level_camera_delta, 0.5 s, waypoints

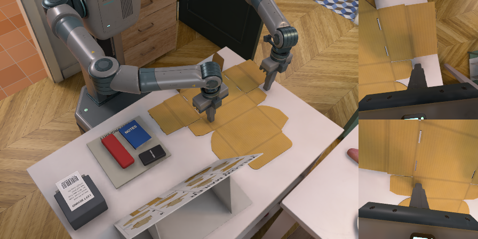R 151 1002 761, 12 99 8, 81 -14 57, 0. L 401 1004 934, -2 100 -1, 82 2 57, 0. Base. Camera 1021, 2 80 60, 100 -3 0

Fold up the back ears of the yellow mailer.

R502506500500500501500 L492498490500500502500 B500500500
